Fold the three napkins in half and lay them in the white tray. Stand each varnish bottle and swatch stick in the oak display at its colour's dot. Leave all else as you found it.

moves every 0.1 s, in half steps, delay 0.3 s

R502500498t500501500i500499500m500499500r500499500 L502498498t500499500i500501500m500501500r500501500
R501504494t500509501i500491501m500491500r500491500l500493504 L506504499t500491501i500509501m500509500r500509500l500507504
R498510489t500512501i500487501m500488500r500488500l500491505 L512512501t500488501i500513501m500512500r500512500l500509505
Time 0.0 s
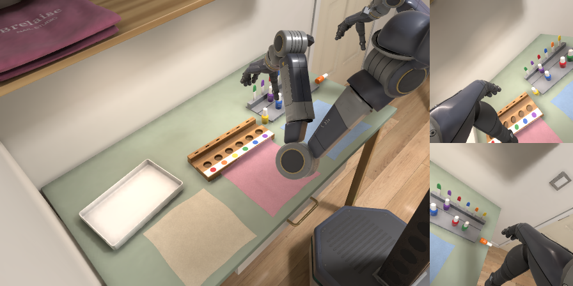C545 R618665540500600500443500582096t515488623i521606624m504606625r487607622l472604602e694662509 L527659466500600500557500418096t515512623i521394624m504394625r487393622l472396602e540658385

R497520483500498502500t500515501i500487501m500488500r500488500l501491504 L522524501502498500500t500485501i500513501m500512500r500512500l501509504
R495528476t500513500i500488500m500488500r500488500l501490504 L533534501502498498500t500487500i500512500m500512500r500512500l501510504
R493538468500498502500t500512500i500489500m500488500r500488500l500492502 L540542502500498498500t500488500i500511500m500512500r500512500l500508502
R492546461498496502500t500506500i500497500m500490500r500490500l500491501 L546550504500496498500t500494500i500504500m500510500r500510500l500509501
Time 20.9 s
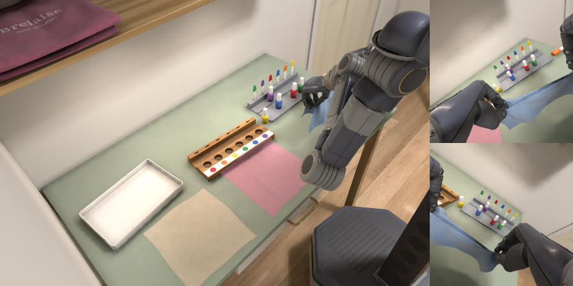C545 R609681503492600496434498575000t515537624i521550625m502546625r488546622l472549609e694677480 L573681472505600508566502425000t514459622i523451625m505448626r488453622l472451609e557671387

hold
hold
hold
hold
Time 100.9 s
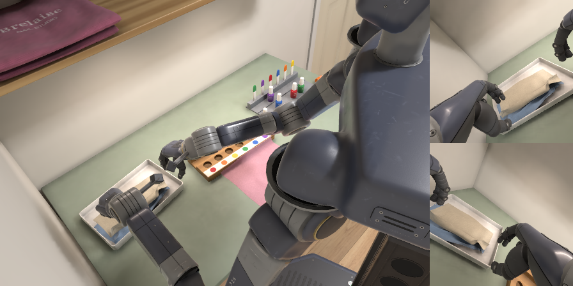C545 R453695416485599503426487566042t515519625i524575625m506576625r490540566l479539559e546666436 L421696379495599514574513434042t515481625i524424625m506424625r490460566l478461560e488663293

R575500522498502498500 L573500524498504498500
R575500522498504498500 L571500523498504498500
R575500520498504498500 L570498525498504498500
R576500518 L572498526e522512513
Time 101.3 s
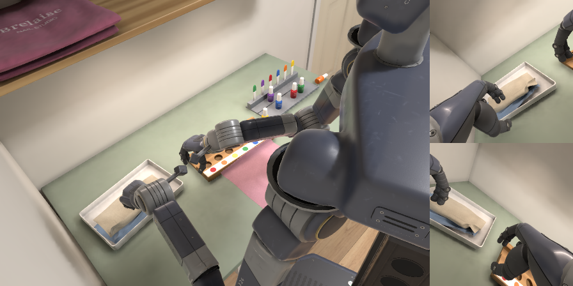C545 R470696421486599502427488567043t515518625i524576625m506576625r490540566l479539559e561673436 L436696385496599513573512433043t515482625i524424625m506424625r490460566l478461560e494668294

R572500517500502498500 L571500523498504500500
R568498518498504498500 L567500520498504500500
R568498518498504500500e555488338 L567500520498504498500
R572500519500504498500e547470355 L569500523
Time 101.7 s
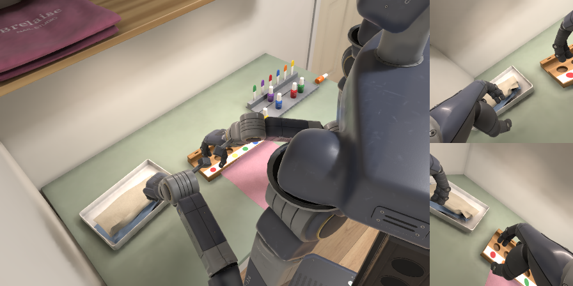C545 R486696426488599501428490569043t515518625i524576625m506576625r490540566l479539559e580680424 L452695391497599512571511431043t515482625i524424625m506424625r490460566l478461560e500672297

R575504520500504498500e544462389 L570502525498502498500
R577504522498504498500 L570504525497504497500
R577506522e542468446 L570506527
R573508524500502498500e548472467 L570508527498502500500
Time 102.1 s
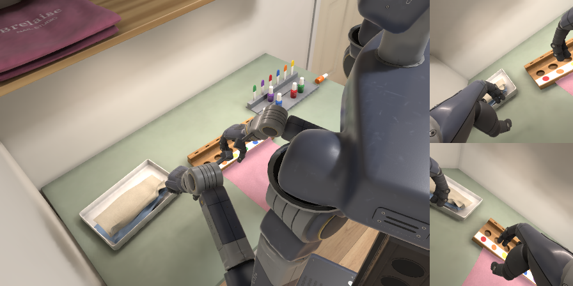C545 R501695430489599501430492571043t515518625i524576625m506576625r490540566l479539559e593677391 L467696396499599511570509429043t515482625i524424625m506424625r490460566l478461560e507675301

R573512524498504498500e546472477 L570510527498502498500
R572514526e545472483 L569514529498504498500
R570518527498502498500e538472484 L566520528497502497500
R568522527498502498500 L566522528497502497500
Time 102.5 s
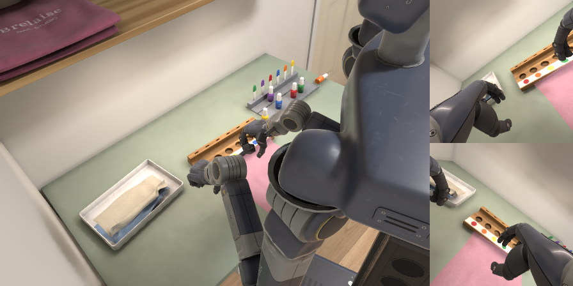C545 R517697435490599500432493573043t515518625i524576625m506576625r490540566l479539559e603670377 L482697402500600510568507427043t515482625i524424625m506424625r490460566l478461560e512678305

R566526528497502497500 L564524528498502498500
R566526528 L561526529498502498500
R558524525498502498500 L556524526
R551522521499502496500 L551520521498500500500
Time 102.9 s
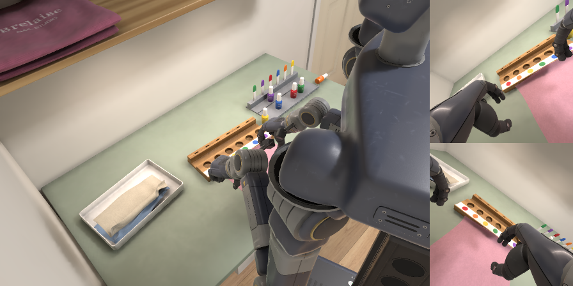C545 R533702441491600498433496574043t515518625i524576625m506576625r490540566l479539559e612663372 L496702408502600507567504426043t515482625i524424625m506424625r490460566l478461560e519680311

R539518517 L535514518498500500500
R529512510 L524510511
R515504505 L513506505
R504500501 L506502501500502500500
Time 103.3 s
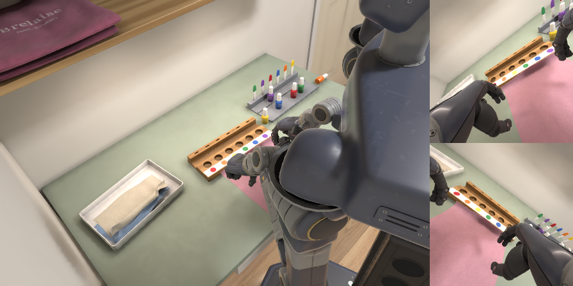C545 R545707447494600497433498575043t515518625i524576625m506576625r490540566l479539559e616660370 L508707414504600506567502425043t515482625i524424625m506424625r490460566l478461560e533681316

hold
hold
hold
hold
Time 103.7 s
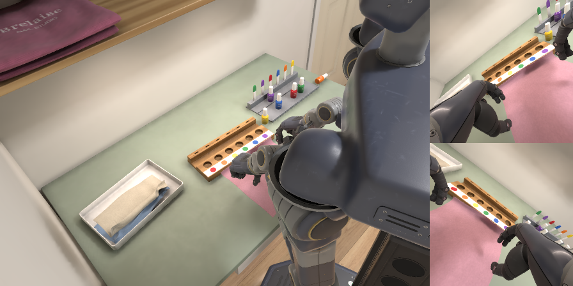C545 R548708448494600497433498575043t515518625i524576625m506576625r490540566l479539559e617659370 L511708415504600505566501425043t515482625i524424625m506424625r490460566l478461560e539680318

R500500498 L498500498
R499502496498500500500
L498500498
hold
R500498500
hold
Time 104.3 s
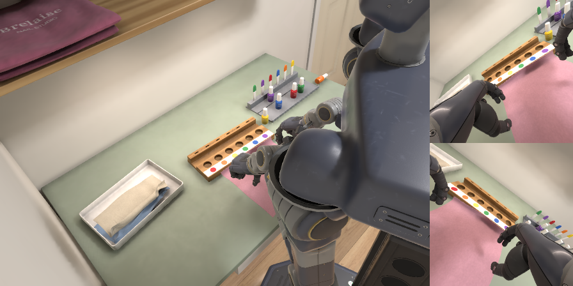C545 R547708448494600496433499575043t515518625i524576625m506576625r490540566l479539559e617659370 L510708415504600505566501425043t515482625i524424625m506424625r490460566l478461560e538680318

R500500500
R500504500 L502504500
R502510500 L502510500
R502516500 L502516500
R502522500 L502522500
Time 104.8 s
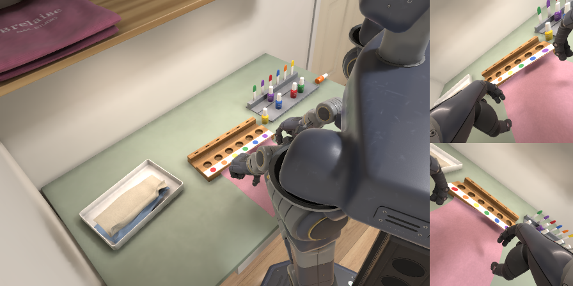C545 R547708448494600496433499575043t515518625i524576625m506576625r490540566l479539559e617659371 L510708415504600505566501425043t515482625i524424625m506424625r490460566l478461560e538680318

R502526500502500500500 L504526501
R503528503 L504528501502498498500
R504530501 L502528500
R502528500 L502528500
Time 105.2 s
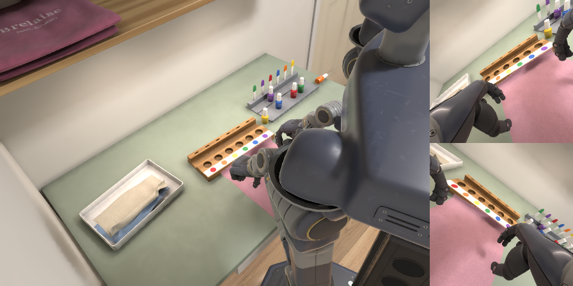C545 R548712448494600496433499575043t515518625i524576625m506576625r490540566l479539559e617659371 L511712415504600505566501425043t515482625i524424625m506424625r490460566l478461560e536680317

R500524500 L502524500
R500518500 L502520500
R500514498 L500514498e498500500
R500508498 L500510498e502500498
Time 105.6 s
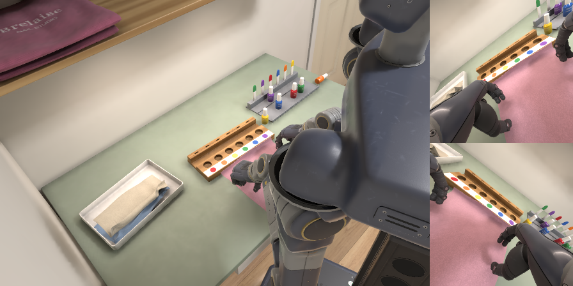C545 R548718449494600497433499575043t515518625i524576625m506576625r490540566l479539559e617659371 L511718416504600506567502426043t515482625i524424625m506424625r490460566l478461560e527681315

R502506498
hold
Lt500501500
hold
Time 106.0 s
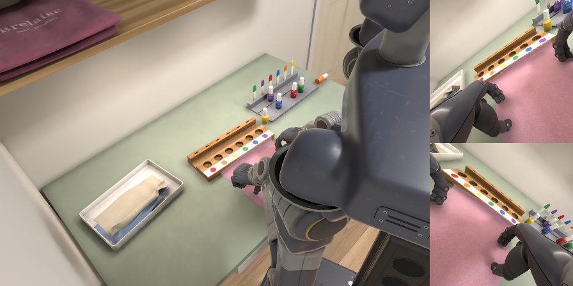C545 R548721449494600497433498575043t515518624i524576625m506576625r490540566l479539559e617660372 L511721416505600507567502426043t515482625i524424625m507424625r490460566l478461560e525681314

Rt500505500i500495500m500495500 Lt500495500i500505500m500505500
hold
Ri500495500m500495500 Li500505500m500505500
Rt500505500i500495500m500495500 Lt500495500i500505500m500505500
Rt500506500i500495500m500495500 Lt500495500i500505500m500505500
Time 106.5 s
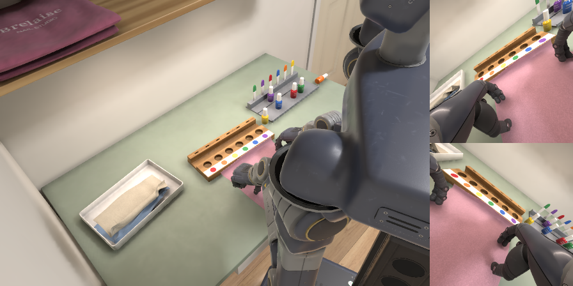C545 R548721449494600497433498575042t515518624i524574625m506575625r490540566l479539559e617660372 L511721416505600507567502426042t515481624i524426625m507424625r490460566l478461560e526681314

Ri500495500m500494500 Lt500495500i500505500m500505500
Rt500502500i500495500m500494500 Lt500499500i500505500m500505500
Ri500495500m500494500 Li500505500m500505500
Ri500495500m500494500 Li500505500m500505500
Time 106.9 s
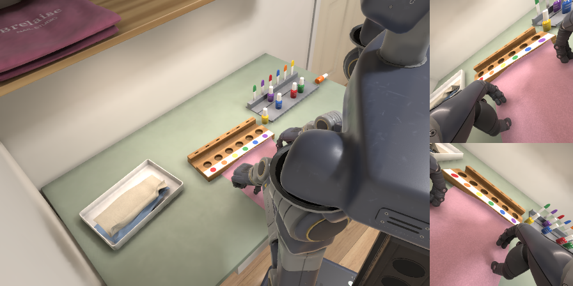C545 R548721449494600497433498575034t515519625i524567625m506569626r490540566l479539559e617660372 L512721415505600506567502426033t515480625i524433625m507430625r490460566l478461560e526681314

Ri500494500m500494500 Li500505500m500506500
Ri500494500m500494500 Li500505500m500506500
Ri500494500m500494500 Li500506500m500506500
Ri500494499m500494499 Li500506500m500506500
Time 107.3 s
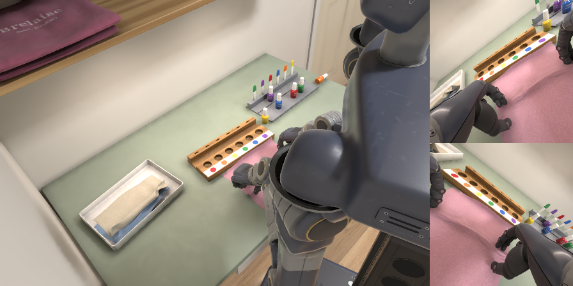C545 R548721449494600497433498575028t515519625i524562626m507563626r490540566l479539559e617660372 L511721416505600506567502426029t515480625i524438625m507435625r490460566l478461560e526681314

Ri500494499m500494499 Li500506500m500506500
Ri500495500m500494500 Li500506499m499506499
Ri500496499m500495500 Li500507498m499500499
Rt500509499i499497499m500499499 Lt501484497i498505498m499505498r500500499l501500499
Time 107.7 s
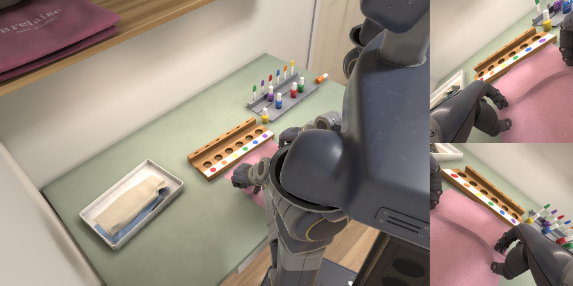C545 R548721449494600497433498575021t515518625i524554626m507555626r490540566l479539559e617660372 L511721416505600507567502426022t515481625i524445626m507442626r490460566l478461560e526681314

Rt501523495i497493497m499493496r500500498l500500499 Lt502471492i497509496m499510495r500500497l501500497
Rt503536489i496488495m498489493r500500497l500500497 Lt504461486i495513494m499515492
Rt504536486i495485493m498486492 Lt503470488i496512494m499512493r500500497l501500497
Rm498487492r500500497l501501497 Lt503471488i495513494m499511495r500500497l501499497
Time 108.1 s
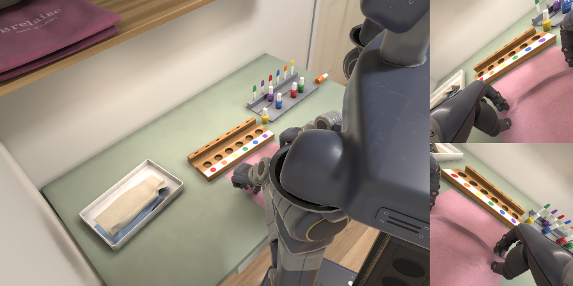C545 R548721449494600497433498575015t515519625i524549625m507549625r490540566l479539559e617660372 L511721416505600506567502426016t515480625i524452625m506445625r490460566l478461560e526681314

Rt503531486i493485492m497486492r500500497 Lt503470487i494514493r500500497
Ri493483491m498486492r500500497l501501498 Lt503469487i494516492m498513494r500500497l500500498
Rt503531486r500500497l500500498 Lt503468486m498513493r500500497l500500498
Rl500500498 Lm498514493l500500498
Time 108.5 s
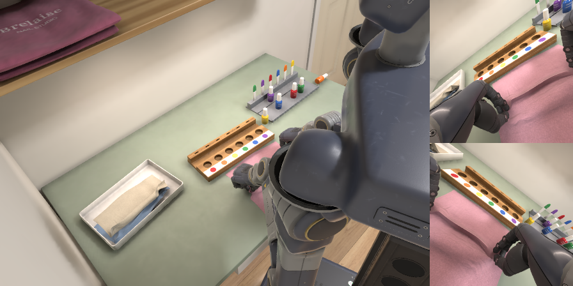C545 R548721449494600497433498575000t516533623i524547625m506545623r490540563l479540556e617660372 L511721416505600506567502426000t516466623i523453624m507453622r490460562l479461556e525681314

Rr500501497l500500498 Lt503467485m498515492r500499498l500499498
Rl500501498 L500504500
R502500500 L500500500l500499499
R504494499r499501499 L500496500r499499499l500499499
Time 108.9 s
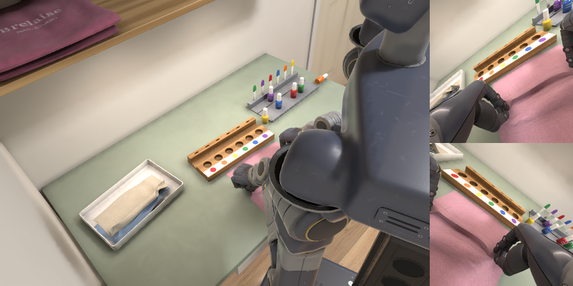C545 R548721449494600497433498575000t516534623i524548625m506544623r490540559l479540553e617660372 L511721416505600506567502426000t517466623i524454624m506454623r491460558l479460553e525681314

R504488499l500501499 L498488500t502467485
R502482500502500502500t503531486i494484492r499501499 L498482498r499499499
R500476500r500501499 L498476498r500498499l500499500
R500474498 L500474498502500502500
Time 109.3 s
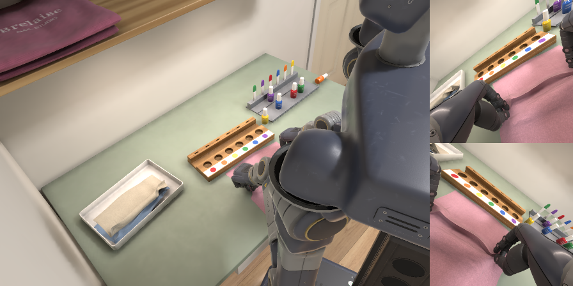C545 R548721449494600497434498575000t516535623i524547625m506543623r490541557l479541551e617660372 L511721416505600506567502426000t518464623i524453625m506458623r490459557l479459551e526681314

R500474498 L500474498
R500476498502500500500 L500474500
R500478498 L500478500
R502482498 L502482498
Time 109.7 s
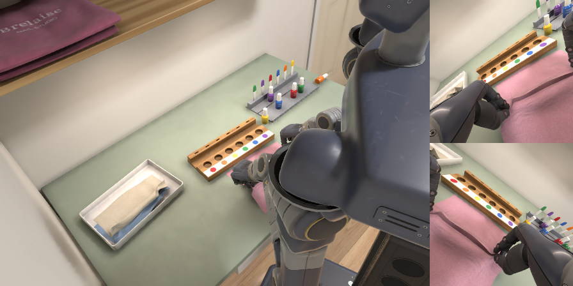C545 R548716449493600497434497575000t516535623i524547625m506543623r490543556l478542551e618659371 L511716416504600507567502426000t519463623i525451625m505460622r490457556l478458551e528681315

R500486500 L500488498502500502500
R500492500 L500492498
hold
R500498498
